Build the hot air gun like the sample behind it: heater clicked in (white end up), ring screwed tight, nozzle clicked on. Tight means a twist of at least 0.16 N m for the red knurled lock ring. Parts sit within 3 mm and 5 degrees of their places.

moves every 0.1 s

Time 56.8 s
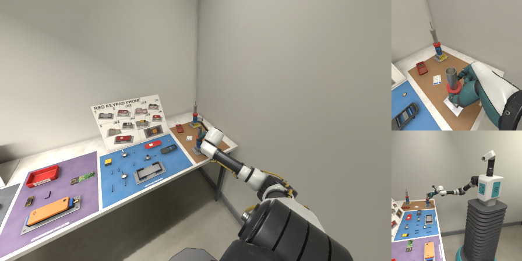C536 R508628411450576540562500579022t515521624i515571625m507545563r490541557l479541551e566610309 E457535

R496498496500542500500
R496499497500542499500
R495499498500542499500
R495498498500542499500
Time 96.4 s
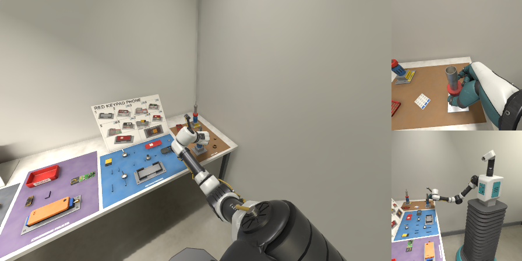C536 R509629411487577563598500520032t515514624i515579626m507544574r490540566l479539560e531621309 E457535

R504497501500458500500
R503497502500457500500
R503497502500458500500
R502497502500458501500
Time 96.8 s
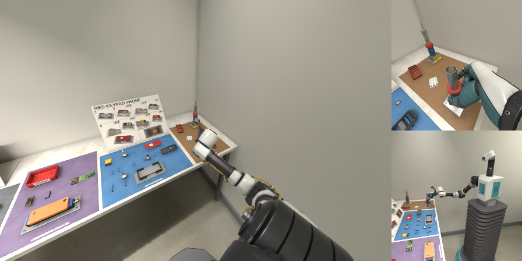C536 R508629411453577543567499574032t515514624i515579626m507544574r490540566l479539560e565611309 E457535

R502497503499462501500
R502497503499469501500
R501497504500474500500
R502497504500477500500
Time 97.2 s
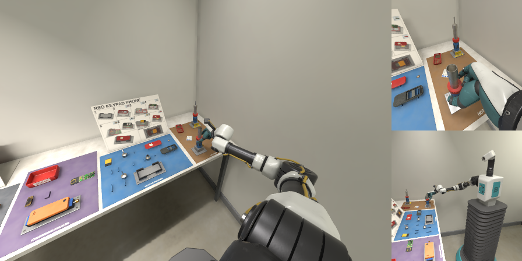C536 R508630411437577510516500599032t515514624i515579626m507544574r490540566l479539560e581590314 E457535

R502497504500479500500
R501497503500480500500
R500498502500480500500
R499498501500479500500
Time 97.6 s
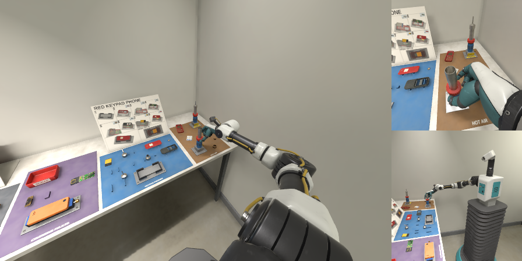C536 R509629412437577491486500599032t515514624i515579626m507544574r490540566l479539560e579586319 E457535

R498498500500480500500
R498497499500483500500
R498498498500490500500
hold
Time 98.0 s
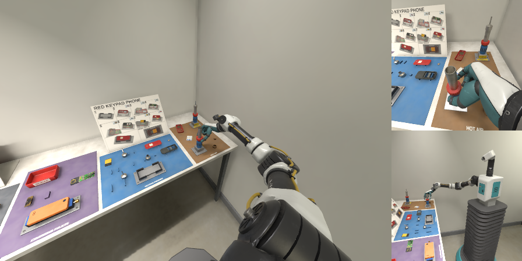C536 R508629411440577476463500593032t515514624i515579626m507544574r490540566l479539560e570589323 E457535

hold
Rt500501500i500498500
Rt500505500i500494500
hold
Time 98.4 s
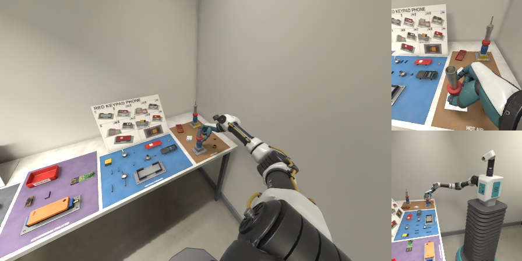C536 R508629412440577476463500593030t515515624i515577626m507544574r490540566l479539560e570590323 E457535

Rt500505500i500494500
Rt500504500i500493500
Rt500504500i500498500
Rt500506499i501492498
Rt501516496i502482495m500500497r500501498l500500498
R500498498t502525493i504473491r500500497
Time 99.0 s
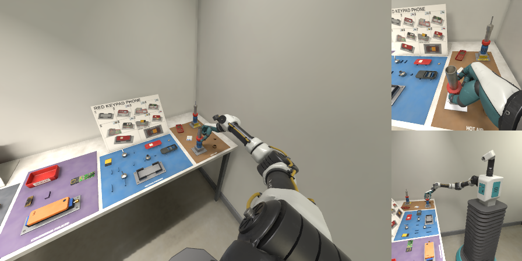C536 R508629412441577476463500593023t515520624i515572625m507544574r490540565l479539559e570590323 E457535

R501498498500505500500t502526493i504472491m500500497l501500497
R501498497500512500500t502527493i504472491m500500497r500500497
R502498496501517500500m500500497r500500497l501500498
R502498496501520500500m500500497l500500498
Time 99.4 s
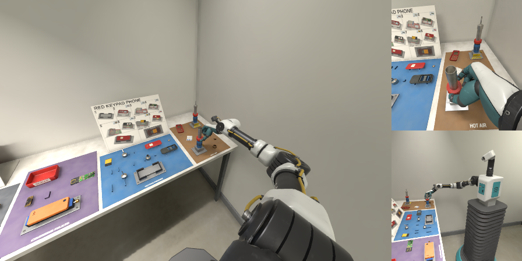C536 R509629411437577488481500598022t515521624i514571625m507544569r490540561l479539556e577587320 E457535

R501498496500521500500t502527492m500500497r500500497l500500498
R500498496500521500500
R500498495500521500500m500500497r500501497l500501498
R499498495500523500500
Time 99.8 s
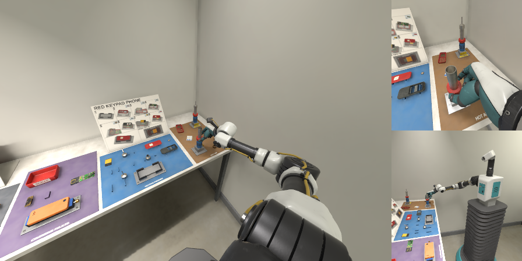C536 R509629411437577507511500599021t515521624i514571625m507544566r490540558l479540553e582587315 E457535

R499498495500525501500m500500497l500501498
R499498495501526501500
R498499495501532500500m500501498r499501499l500501498
R498498495500540500500
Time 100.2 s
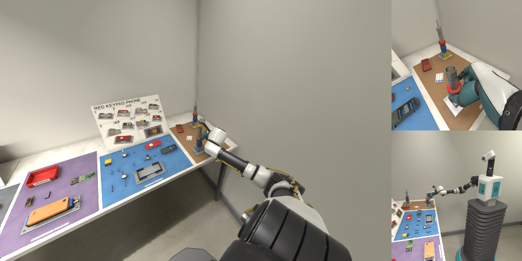C536 R508629411445577534553500585022t515521624i514571625m507544563r490541557l478541551e574602310 E457535

R497498495500544500500
R496498496500545500500r500501499
R496498496500545500500
R495498497500544499500
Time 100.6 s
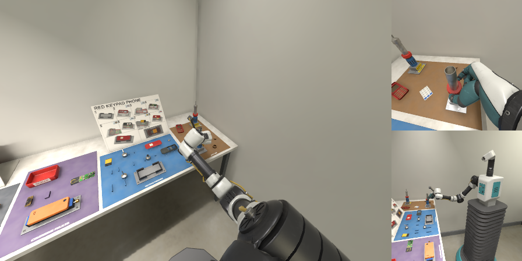C536 R509629410472576558591501542022t514520624i514570625m507545563r490542556l478541551e539621308 E457535

R495499498500543499500
R495499498500542499500
R496499498500535499500
R497499499500525499500
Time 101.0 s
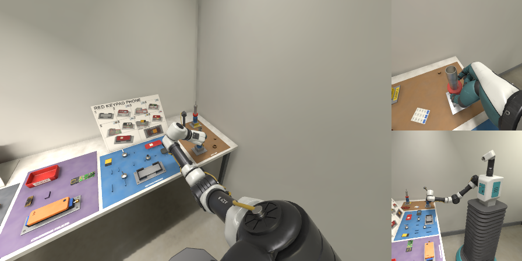C536 R508629410512576563598500481021t511522624i515572626m507545563r490542556l478541551e512614314 E457535

R499498498500515500500
R501499500500507500500t508525493r500501500
hold
hold
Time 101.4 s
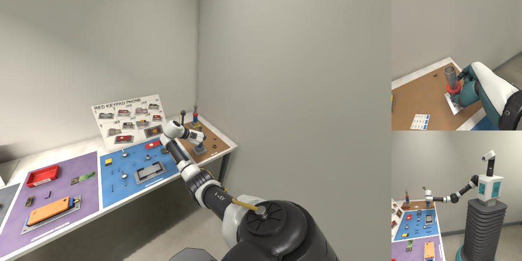C536 R507629410519576562596500471021t511523623i514572626m507545563r490543556l478541551e507610317 E457535

R501499501500504500500
R500499501500507500500
R500499502500509500500
R501499502500508500500t510524494
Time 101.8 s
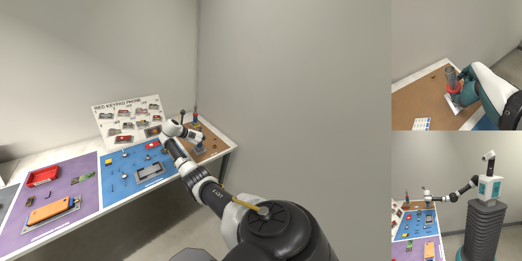C536 R507629410525576560592500462020t509523623i515572626m507545563r490543556l478541551e503607319 E457535

R501499501500505500500
hold
Rt511523493i505471490
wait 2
Rt505512498i502485497
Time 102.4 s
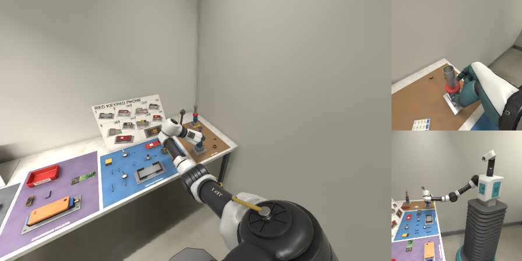C536 R507629410527576559591500459019t511524623i514571625m507545563r490543556l478541551e502605320 E457535

Rt499500500i500501500
R503499503t500498500i500502500
Rt501496500i500504500
Rt503493501i501505500m500499503r500499502l500499501
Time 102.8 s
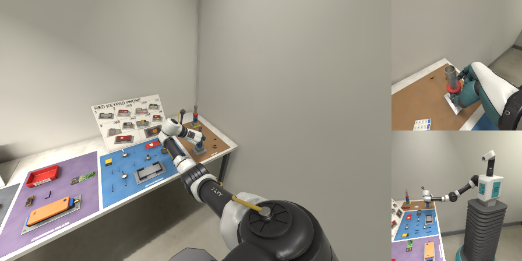C536 R507629410527576559591500459025t511521623i514576626m507545563r490543556l478541551e502605320 E457535

Rt504492501m500499507r500500504l501497503
Rt503496501m500499508r500499504l501498505
Ri500500499m499499507r500497504
Ri500499500m499500505r500497504
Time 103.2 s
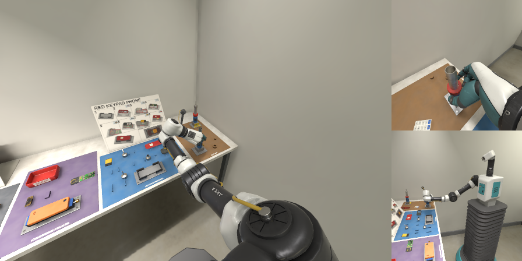C536 R508629410526576559591500459031t514515624i515579625m506543572r490541561l479539556e502605320 E457535

Rr500499505l500501503
R498499495500496500500l500500504
R494499487500490500500t501500500r500500502l500500503
R488499479500482500500m500500501r500500501
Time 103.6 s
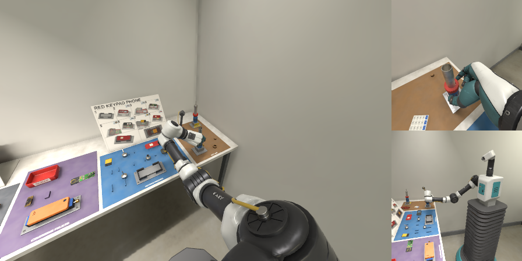C536 R506629408522576561594500465031t514515624i515578626m506543574r490540565l479539559e504609317 E457535

R482499474500475500500
R478500473500472500500
R475501475501471500500
R472502479501471500500
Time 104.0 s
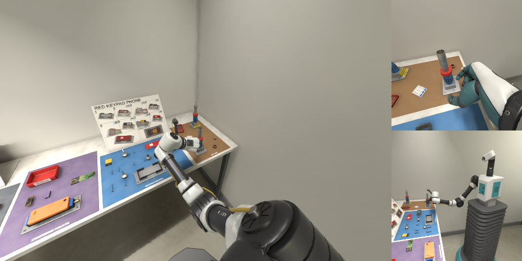C536 R495630397493576564599500510031t515515624i515578626m506543574r490540566l479539559e511623302 E457535

R470503481500471500500
R470503483500471500500
R469503485500471500500
R469502486500471501500
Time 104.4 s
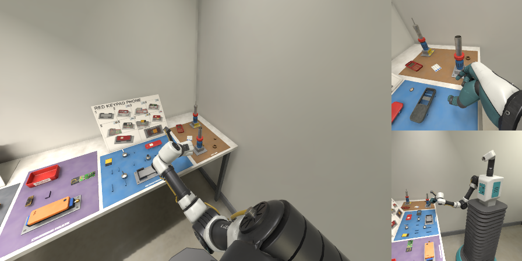C536 R480632390467577555586500551031t515515624i515578626m506543574r490540566l479539559e514630291 E457535

R468502487500471501500
R468503488501470500500
R467503489501470500500
R467504489500471501500
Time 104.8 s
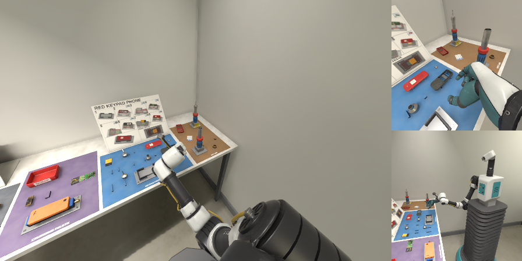C536 R468634385449576539561500580031t515515624i515578626m506543574r490540566l479539559e517632285 E457535

R466503490500471501500
R466503491500471500500
R466503491500471500500
R466504491500470500500
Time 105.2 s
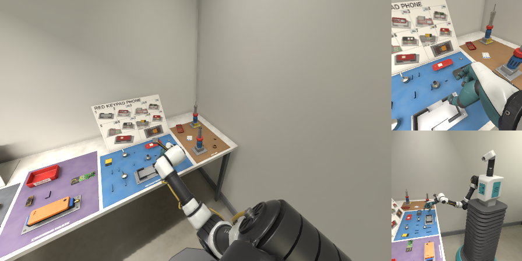C536 R450636380436576511516500599031t515515624i515578626m506543574r490540566l479539559e518632287 E457535

R466503492500470500500
R465503492500471500500
R464503491499471500500
R464504491499470500500
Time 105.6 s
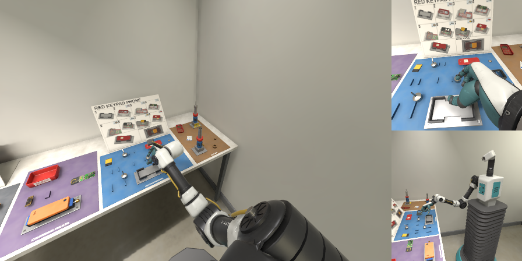C536 R435638375437576483473500596031t515515624i515578626m506543574r490540566l479539559e515628294 E457535

R465503491500470500500
R465503490500471500500
R465503489500472500500
R469502489500475500500
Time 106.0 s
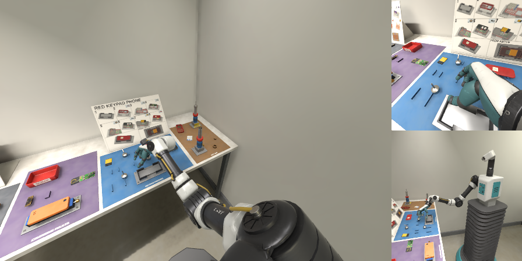C536 R422640371448576461439499580031t515515624i515578626m506543574r490540566l479539559e506620304 E457535

R476501491500480500500
R484500493500486500500
R489499495500491500500
R494498496500495500500
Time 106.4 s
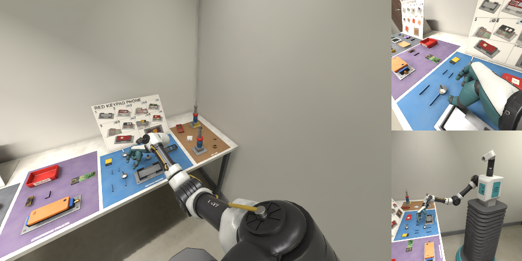C536 R414641367459576450422499563031t515515624i515578626m506543574r490540566l479539559e498613310 E457535

hold
hold
hold
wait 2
R495505493500497499500t500503500i501496500
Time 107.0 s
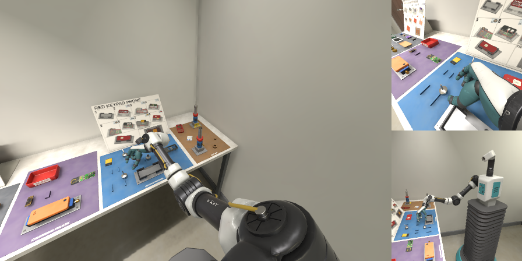C536 R414641367459576449422499562031t515515624i515578626m506543574r490540566l479539559e497612310 E457535

R490511488501494498500t500509499i501490499m500500498r500500498l500500499
R487514483502492498500t500504499i500495499m501500500r499500500l501500500
R487515482502493499500t500499500i500501500r500500501
R490515484501496499500m500500501r500500501l500500501
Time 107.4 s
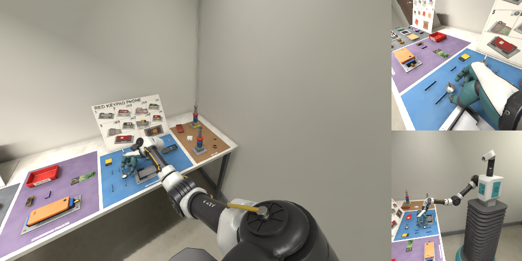C536 R410648361466578447416500554023t515520624i515573625m507543574r490540566l479539559e493611308 E457535

R494512489
R496508492t500499500
R498505494
R499502497
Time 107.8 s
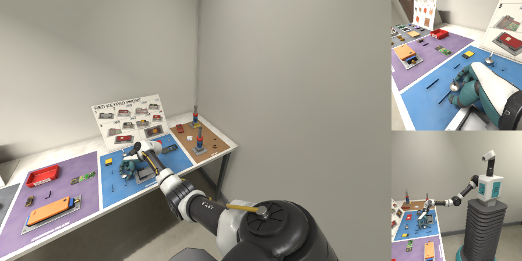C536 R408653357467578447415501553027t515518624i515575626m506543574r490540566l478539560e491611306 E457535

hold
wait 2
Rt500505500i499495500
hold
Rt500505500i500494500
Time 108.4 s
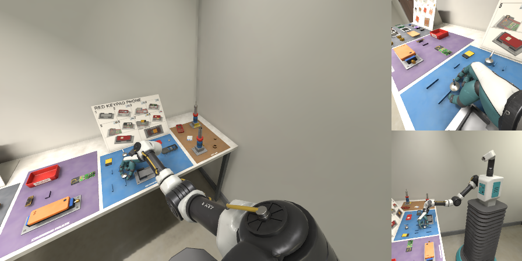C536 R407653358467578447415501553022t515521624i515572626m506543574r490540566l478539560e491611306 E457535

Rt500504500i500494500
Rt500504500i500494500
Ri500494500
Rt500504500i500493499
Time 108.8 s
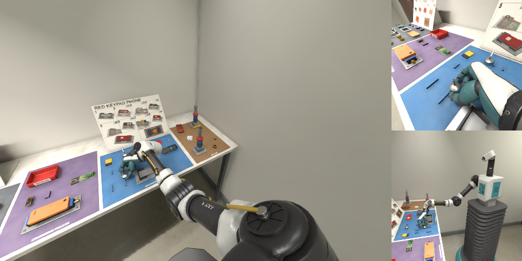C536 R407653358467578447416501553015t515525624i515567626m506543574r490540566l478539560e491611306 E457535

Rt500504500i500498499
Rt500504499i501493498
Rt501511497i502486496m500500498r500500498l501500498
Rt501518495i503479494m500500497r500500497
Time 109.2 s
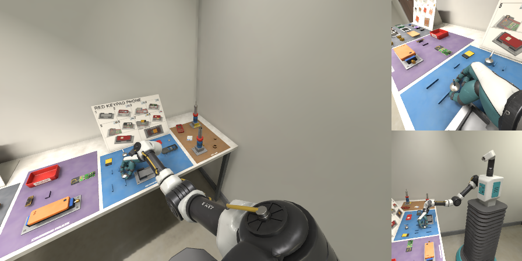C536 R407653358467578447416501553013t515526624i515565625m506543574r490540566l479539559e491611306 E457535

Rt501519494i503479493m500500497r500500497l501500497
R504493500500502500500t501520494m500500497r500500497
R511484502500507500500m500500497r500500497l501500497
R522476507500514500500m500500497r500500497
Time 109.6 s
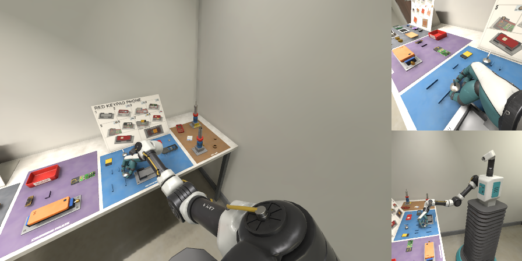C536 R409651358466578447417501556012t515527624i515564625m506543570r490540562l479539557e494614305 E457535

R533472511500520500500m500500497r500500497l500500498
R540470513500524500500m500500497r500500497l500500498
R542470514500525500500
R542472515500525500500m500500497r500501498l500501498
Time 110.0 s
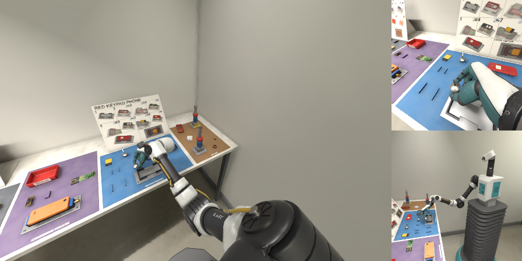C536 R425638365449578463442501581012t515527624i515564625m506544566r490540559l479539553e507624299 E457535

R542473516500525500500
R542474515500526500500
R542475515500526500500m500501498r499501499l500501499
R542476515500525500500
